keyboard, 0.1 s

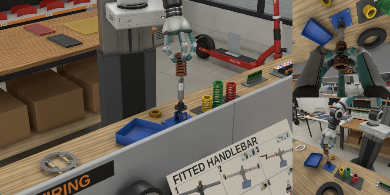R 111 616 1639, 13 90 -41, 78 -35 -52, 35, tips 0 -25 145, 24 -8 146, 15 20 145, -16 22 145, -23 -8 145. Camera 878, -1 42 91, 100 2 0

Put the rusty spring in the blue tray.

> a12 r7 s12 i1 e2 x15
